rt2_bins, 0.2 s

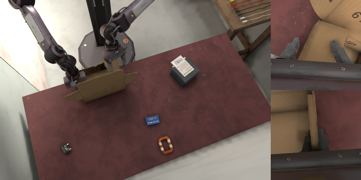R 593 -150 842, 38 9 -92, 22 -98 0, 9. L 528 74 939, 56 14 -81, 53 -82 22, 73. Base. Camera 1031 51 1975, -34 8 -94, 15 99 3

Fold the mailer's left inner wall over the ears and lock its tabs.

0 128 128 128 128 128 128 255 127 122 108 117 138 141 111 128 128 128
